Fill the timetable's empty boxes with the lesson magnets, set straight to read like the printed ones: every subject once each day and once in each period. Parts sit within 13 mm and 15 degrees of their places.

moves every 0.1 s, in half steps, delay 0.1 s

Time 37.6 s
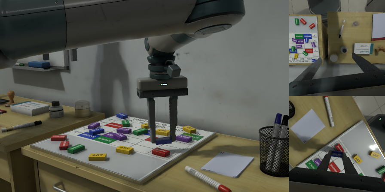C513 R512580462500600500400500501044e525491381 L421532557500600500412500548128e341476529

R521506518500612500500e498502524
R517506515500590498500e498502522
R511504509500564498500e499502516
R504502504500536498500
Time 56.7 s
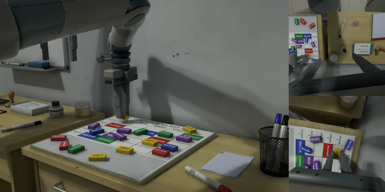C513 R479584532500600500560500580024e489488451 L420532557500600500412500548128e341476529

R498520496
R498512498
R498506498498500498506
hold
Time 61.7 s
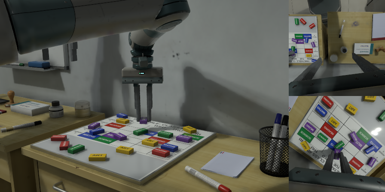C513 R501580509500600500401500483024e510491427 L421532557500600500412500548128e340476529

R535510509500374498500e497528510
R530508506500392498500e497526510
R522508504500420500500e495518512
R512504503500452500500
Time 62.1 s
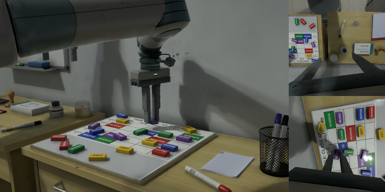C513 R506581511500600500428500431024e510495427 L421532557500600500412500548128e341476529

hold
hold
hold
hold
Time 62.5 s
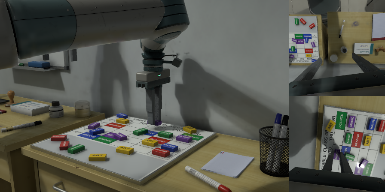C513 R507582511500600500439500421024e510495428 L421532557500600500412500548128e341476529

R498510500502498498500
R498520500
R498524500500498500500
R498520500
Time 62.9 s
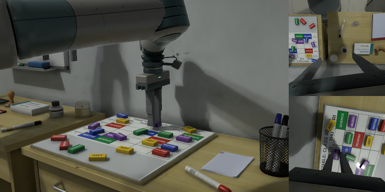C513 R507585511500600500440500420024e510496428 L421532557500600500412500548128e341477529

hold
R498504500500500500506
hold
hold
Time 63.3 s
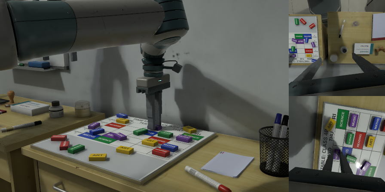C513 R507587511500600500440500420030e510498428 L421532557500600500412500548128e341477529

R498498498
R498494498
R498476498
R496458498
R489458491500504500500
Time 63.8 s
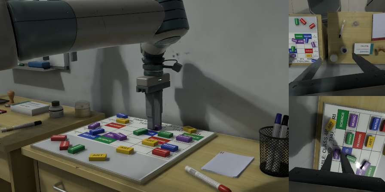C513 R507584511500600500440500420030e510496428 L421532557500600500412500548128e341477529

R478470480500510500527
R455488460500524500500
R438496445500534500500e517482465
R440504445500532500500e514486471
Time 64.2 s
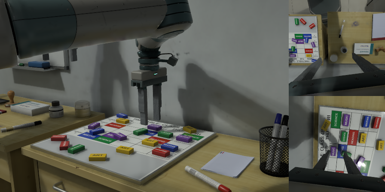C513 R501581506500600500431500427057e512493423 L421532557500600500412500548128e341476529

R455508458500524500500e510494481
R474508476e502500496
hold
hold
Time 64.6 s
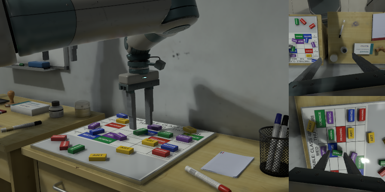C513 R496582501501600500424501435057e514491420 L421532557500600500412500548128e341476529

hold
hold
R498508498
R498520500
R498524500
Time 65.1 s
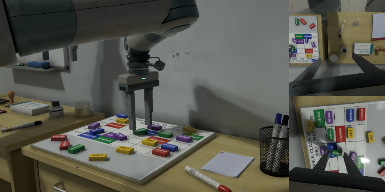C513 R496584501500600500424500435057e514492420 L421532557500600500412500548128e341476529

R498520500500500500493
hold
R498504498
hold
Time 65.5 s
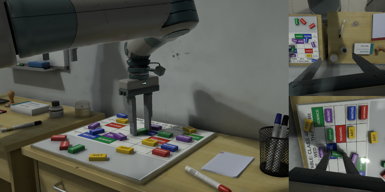C513 R496586501500600500424500435050e514494421 L421532557500600500412500548128e341476529

R498500498500500500491
hold
R500494500
R500478500
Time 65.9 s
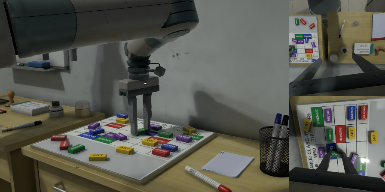C513 R496587501500600500424500435043e514494421 L421532557500600500412500548128e341476529

R498460500500498500500
R496462498500486500500
R496474496500470500500
R497488492500436500500e500500500
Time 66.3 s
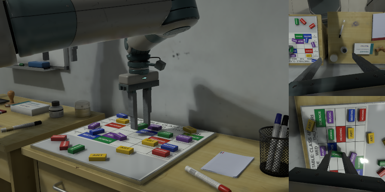C513 R496581500500600500432500427044e514492420 L421532557500600500412500548128e341476529

R497494488500406500500e502500494
R497496484500382500500
R495496484500372500500
R495500484500366500500e505512492
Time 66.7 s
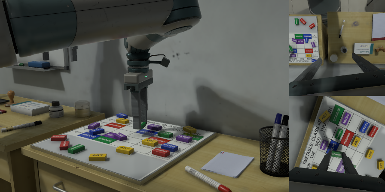C513 R495581498500600500492500400044e515492418 L421532557500600500412500548128e341476529

R493500483500366500500e505510492
R495502484500368500500e505510492
R495502484500376500500e505510492
R495504488500400500500
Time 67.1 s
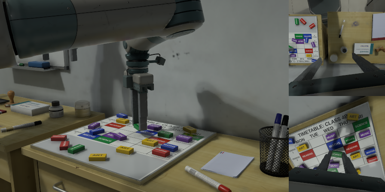C513 R495582495500600500563500422044e516494415 L421532557500600500412500548128e341476529

R497502492500428500500
R496500496500460500500
hold
hold
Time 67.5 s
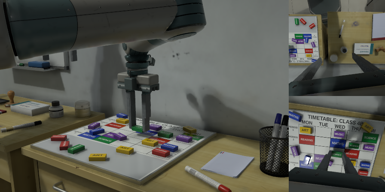C513 R495582495500600500580500439044e517495415 L421532557500600500412500548128e341476529

hold
hold
R498510498502500500500
R498520498502498500500
R498524498
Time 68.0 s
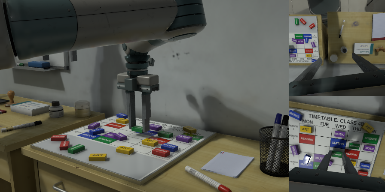C513 R495584495500600500580500440044e517496414 L421532557500600500412500548128e341476529

R498520498
R498512498
R498506498500500498507
hold
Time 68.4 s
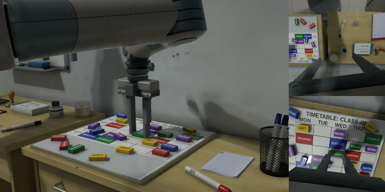C513 R495586494500600501580500440044e517497414 L421532557500600500412500548128e341476529

R496500500
hold
R498494500
R498476498
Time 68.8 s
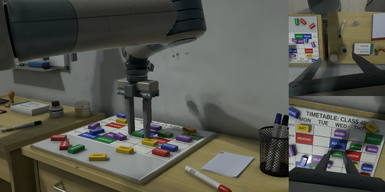C513 R495586495500600500580500440051e517497415 L421532557500600500412500548128e341476529

R496458498
R486458495500506500500
R471470492500516500506e496480506
R443486483500536500500
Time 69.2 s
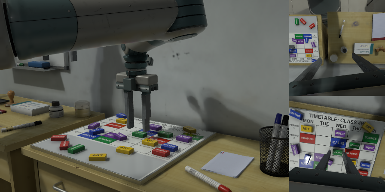C513 R492581494500600501577500436057e517494414 L421532557500600500412500548128e341476529

R420496477500550500500
R424504478500548502500
R441508483500536502500
R467508489
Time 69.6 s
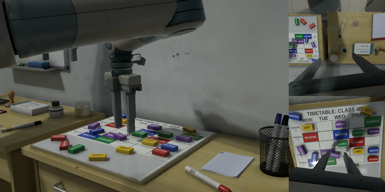C513 R481581491500600501559500419057e516493415 L420532557500600500412500548128e341476529

hold
R494500498
hold
hold
R498510500
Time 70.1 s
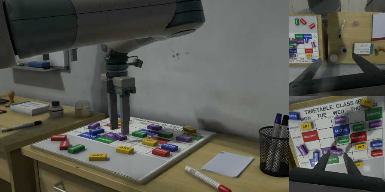C513 R479582490500600500557501418057e516493415 L421532557500600500412500548128e341476529

R498520500
R498524500
R498518500
R498510500500502498500
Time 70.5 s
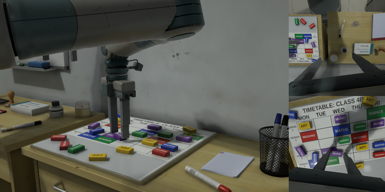C513 R479586490500600500557500418057e516495416 L421532557500600500412500548128e341476529

hold
hold
R498498498500500500493
hold
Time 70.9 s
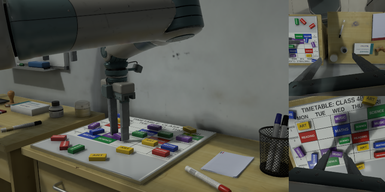C513 R479586490500600500556500417050e516496417 L421532557500600500412500548128e341476529

R500500500
hold
hold
hold
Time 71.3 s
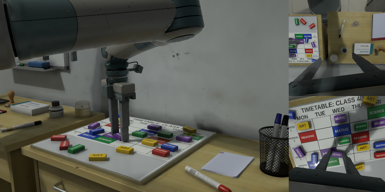C513 R480587490500600500556500417050e516496417 L421532557500600500412500548128e341476529

R498498498500500500492
hold
hold
hold
R496494502
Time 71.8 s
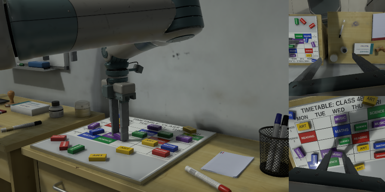C513 R480587490500600500556500417044e516496417 L421532557500600500412500548128e341476529

R498476500e498486502
R498460498500498500497e498474498
R505456488500496500500e503478488
R514466473500490500500e508486477
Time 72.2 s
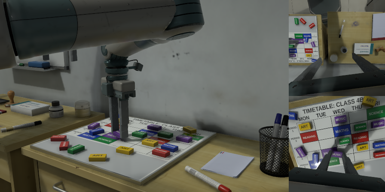C513 R480582490500600500557500418044e516493416 L421532557500600500412500548128e341476529

R535478447500480500500
R555484422500468500500
R566496403500460500500
R567506399500460500500
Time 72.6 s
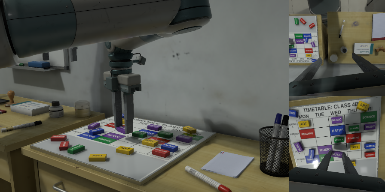C513 R488579479500600501569501428044e521492402 L421532557500600500412500548128e341476529

R553514418498468500500e521512417
R537516443498478498500
R518510471498488498500
hold
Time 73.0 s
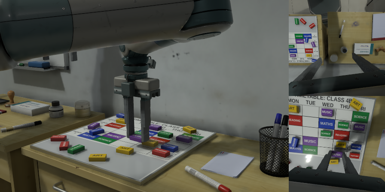C513 R496582468500600500579500439044e524494390 L421532557500600500412500548128e341476529

hold
hold
R498510496
R499520494
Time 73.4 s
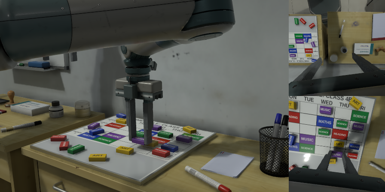C513 R496583467500600500580500440044e524494390 L421532557500600500412500548128e341476529

R498524496
R498520498
hold
R496504500500502500507
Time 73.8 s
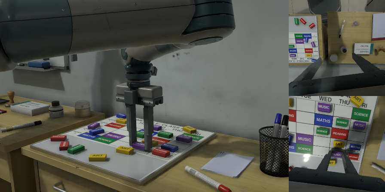C513 R496587467500600500580500440045e524496390 L421532557500600500412500548128e341476529

R498498500
R498496500
R498478498
R496460498
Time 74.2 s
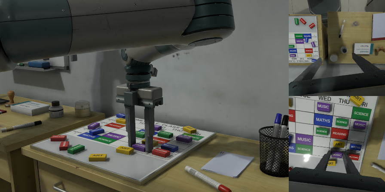C513 R496585467500600500579500439051e524496390 L421532557500600500412500548128e341476529

R488458495502496500500
R477470490500492500506
R457488480500484500500
R442498473500478500500e497494508
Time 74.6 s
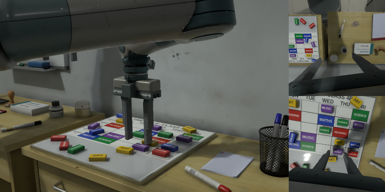C513 R493581465500600500582500442057e524494388 L421532557500600500412500548128e341476529

R444504473500478500500
R455506480500484500500
R475504488
hold
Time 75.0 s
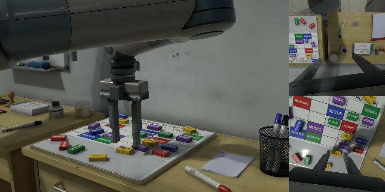C513 R485582462500600500587500451057e524494389 L421532557500600500412500548128e341476529

hold
hold
R496510500
R496522500500502500500
R498526500
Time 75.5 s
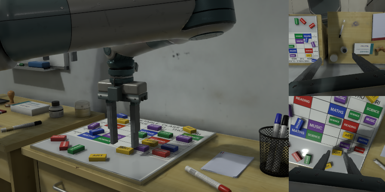C513 R485583462500600500587500451057e524495389 L421532557500600500412500548128e341476529

R498520500
hold
hold
hold
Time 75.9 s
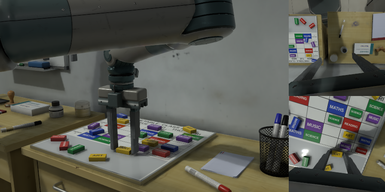C513 R485586462500600500587500450057e524496390 L421532557500600500412500548128e341476529

R498498500500500500493
hold
R498498500500500500492
R498498500
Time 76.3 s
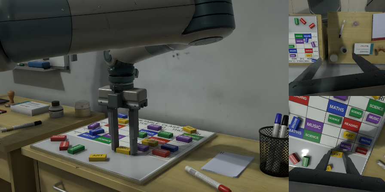C513 R485587462500600500587500450044e524496390 L421532557500600500412500548128e341476529

R498496500
R498478500
R498460502
R497458512
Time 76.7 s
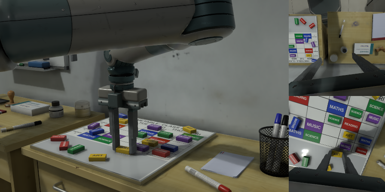C513 R485584462500600500587500451044e524495389 L421532557500600500412500548128e341476529

R498468528500502500497
R501476562500504500500
R502480595500508500500e479486589
R504484621500508500500e471488608
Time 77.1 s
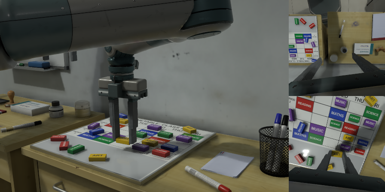C513 R485579471500600500586500449044e522493396 L421532557500600500412500548128e341476529

R503490631500510498500e464494615
R503496635500510498500e458500617
R503502633502510498500
R503508631502508500500
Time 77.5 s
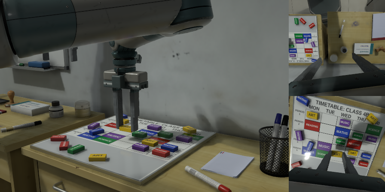C513 R486579493500600499583500444044e516492416 L421532557500600500412500548128e341476529

R504514625502508498500
R502516598502506498500
R501516566502506498500
R499510534
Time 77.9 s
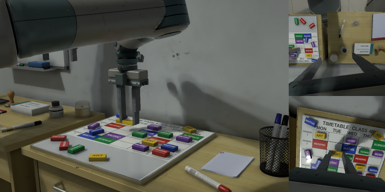C513 R486581511500600499580500441044e508495431 L421533557500600500412500548128e341476529

R501504514
hold
hold
hold
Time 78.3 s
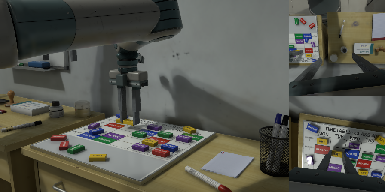C513 R487582513500600500580500440044e507496432 L421532557500600500412500548128e340476529

R498510498e495504508
R496520496
R496524498
R498520498
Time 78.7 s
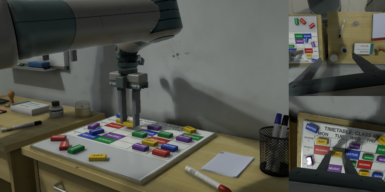C513 R486585513500600500580500440044e507497432 L421532557500600500412500548128e341476529

hold
R498506498500500500507
hold
R498500498
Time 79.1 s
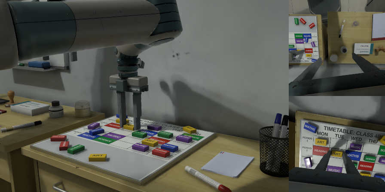C513 R486587513500600500580500440051e507498433 L421532557500600500412500548128e341476529

hold
R500494498
R498476498
R496458500500502500500
R486456501500514500500
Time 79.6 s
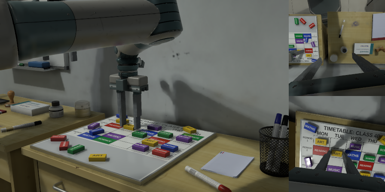C513 R486584513500600500580500440051e507497432 L421532557500600500412500548128e341476529

R474466504500530500506
R447476510500560500500e480478524
R422482518500588500500
R404488520500608500500
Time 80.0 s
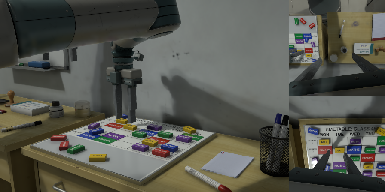C513 R479579515500600500559500419057e505493435 L421532557500600500412500548128e341476529

R398494520500616500500e458488553
R396504519500618500500e453490554
R398510520500616500500e449490556
R416516515500596500500
